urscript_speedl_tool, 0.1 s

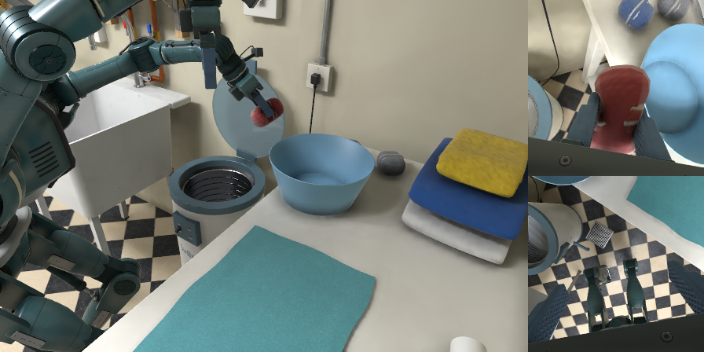R -104 211 703, 0 100 0, 18 0 -98, 110. L 12 392 955, 59 80 9, 36 -15 -92, 35. Camera 1433, 1 54 84, 100 -2 0

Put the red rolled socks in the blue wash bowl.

speedl(in_tool([0.000, 0.000, 0.000, 0.00, 0.00, 0.00]), a=5) # right
rq_move(0) # right
speedl(in_tool([0.030, 0.163, 0.053, -0.32, 0.32, 0.57]), a=5) # left
rq_move(177) # left
